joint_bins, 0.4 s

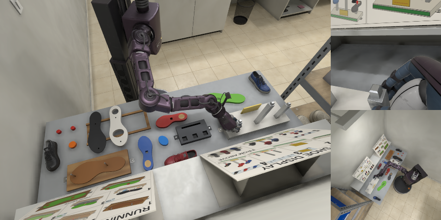R joints 61 67 -74 93 28 -45 130, 610 -369 881, 63 37 -68, 47 -88 -5, 16, tips 12 24 105, 17 52 106, 4 53 105, -10 46 102, -23 48 92. Torso joints 602. Base. Camera 400 -833 1640, -17 51 -84, 97 25 -4

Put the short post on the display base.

124 126 128 125 122 131 132 3 128 128 128 128 128 128 128 128 128 128 128 128 128 128 128 128 128 128 128
